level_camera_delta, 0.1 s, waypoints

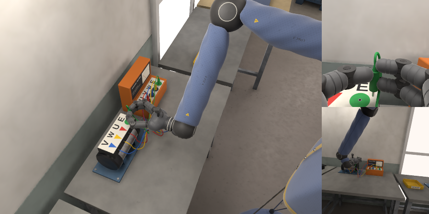R -152 890 733, -92 0 39, 39 -1 92, 3, tips 0 -15 159, 15 10 161, -15 13 161. Camera 1099, -1 76 65, 100 2 0

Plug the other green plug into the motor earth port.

R492500483499499499497t500525482i500481487m500478487
